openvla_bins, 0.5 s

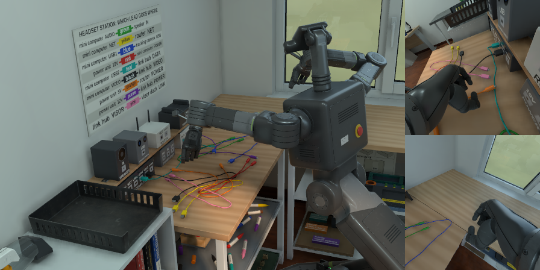R 395 -214 2148, -35 83 43, 20 -38 90, 6, tips 17 32 107, 18 62 108, 7 43 74, -10 40 66, -21 39 60. L -77 113 1998, -20 89 40, 13 -38 91, 9, tips 18 -30 107, 18 -64 108, 7 -43 74, -10 -40 66, -22 -39 59. Base. Camera 907, -6 -92 -38

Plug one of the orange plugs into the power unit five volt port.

128 128 128 128 128 128 17 128 128 128 128 128 128 128 128 128 128 128 128 128 128 128 128 128 128 128 128 128 0 128 122 125 129 134 126 128 128 128 128 128 128 128 128 128 128 128 128
